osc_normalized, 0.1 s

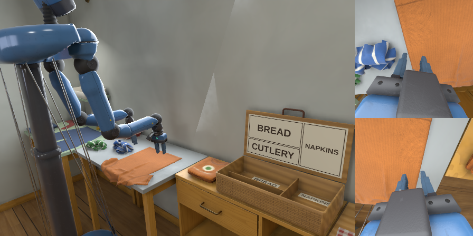R 490 -204 905, 8 1 -100, 33 -94 1, 36. L 491 94 905, 9 -2 -100, -34 -94 -1, 37. Base. Camera -470 -1396 1547, 66 70 -27, 71 -70 -7

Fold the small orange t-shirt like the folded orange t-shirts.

[0.087, -0.003, -0.023, 0.007, -0.011, -0.111, 0.23, 0.089, 0.004, -0.026, -0.007, -0.016, 0.110, 0.22, 0.000, 0.000, 0.000]
